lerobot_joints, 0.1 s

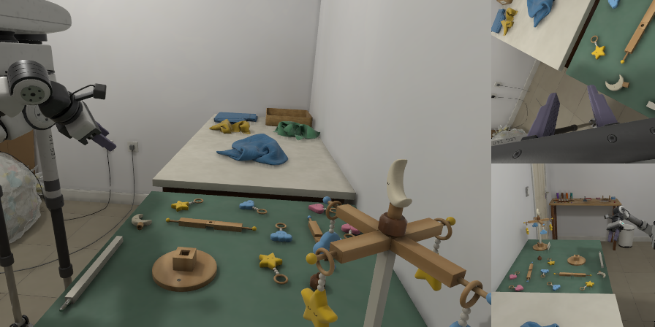R joints 102 74 -63 131 -47 86 -6, 522 -75 248, 14 75 -64, 72 -52 -46, 42. Torso joints 569. Base. Camera 1032 -778 456, -21 93 -30, 97 23 5
{"j1.pos": 101.6, "j2.pos": 73.7, "j3.pos": -62.8, "j4.pos": 130.8, "j5.pos": -47.3, "j6.pos": 86.2, "j7.pos": -6.4, "grip.pos": 38, "t1.pos": 568.6, "forward.pos": 0.0, "left.pos": 0.0, "turn_left.pos": 0.0}

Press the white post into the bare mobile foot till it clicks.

{"j1.pos": 103.2, "j2.pos": 75.9, "j3.pos": -65.3, "j4.pos": 127.8, "j5.pos": -48.1, "j6.pos": 86.7, "j7.pos": -1.4, "grip.pos": 38, "t1.pos": 568.7, "forward.pos": 0.0, "left.pos": 0.0, "turn_left.pos": 0.0}
